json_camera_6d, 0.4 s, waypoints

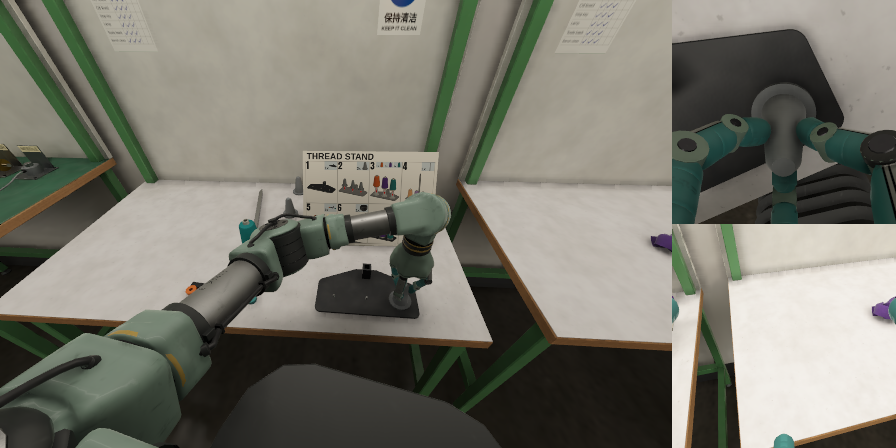R 566 37 317, 27 -32 91, 78 63 -1, 142, tips 0 -82 147, 71 41 147, -71 41 147. L 170 161 621, 0 76 65, 100 5 -6, 22, tips 0 18 146, 16 -10 146, -17 -9 146. Base. Head 15 40. Camera 591, 0 -76 -65
{"right": {"position": [0.566, 0.037, 0.317], "rotation": [0.564, -0.709, -0.423, 0.779, 0.627, -0.013], "gripper": 0.142, "thumb": [0.000, -0.082, 0.147], "index": [0.071, 0.041, 0.147], "middle": [-0.071, 0.041, 0.147]}, "left": {"position": [0.170, 0.161, 0.621], "rotation": [0.074, -0.649, 0.758, 0.997, 0.046, -0.058], "gripper": 0.022, "thumb": [0.000, 0.018, 0.146], "index": [0.016, -0.010, 0.146], "middle": [-0.017, -0.009, 0.146]}, "base": [0.000, 0.000, 0.000], "head": [0.259, 0.704]}

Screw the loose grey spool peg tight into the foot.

{"right": {"position": [0.566, 0.037, 0.317], "rotation": [0.563, -0.710, -0.423, 0.779, 0.626, -0.013], "gripper": 0.142, "thumb": [0.000, -0.082, 0.147], "index": [0.071, 0.041, 0.147], "middle": [-0.071, 0.041, 0.147]}, "left": {"position": [0.169, 0.161, 0.621], "rotation": [-0.215, -0.634, 0.743, 0.977, -0.140, 0.163], "gripper": 0.031, "thumb": [0.000, 0.022, 0.147], "index": [0.020, -0.012, 0.146], "middle": [-0.022, -0.012, 0.146]}, "base": [0.000, 0.000, 0.000], "head": [0.259, 0.704]}
